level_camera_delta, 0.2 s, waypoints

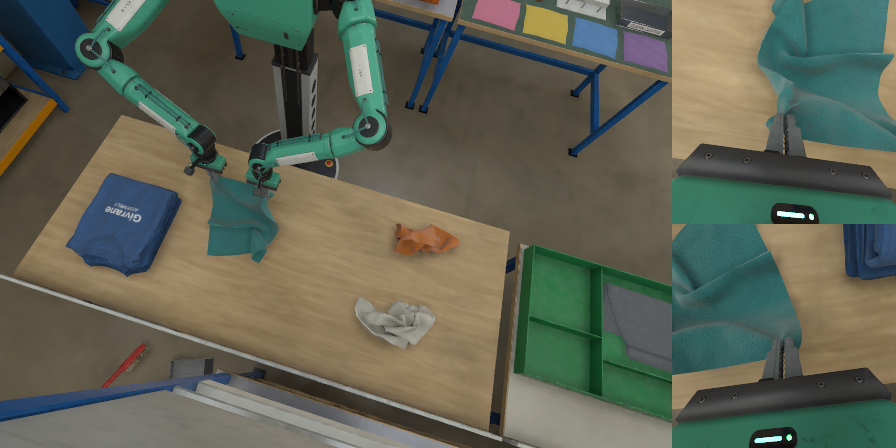R -372 1171 648, -3 99 -11, -96 0 28, 4. L -176 1168 585, -3 99 -12, -96 0 27, 3. Base. Camera 2123, 7 93 37, 100 -8 0

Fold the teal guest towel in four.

R508528527503499499502 L509530527503500499497 B500500500
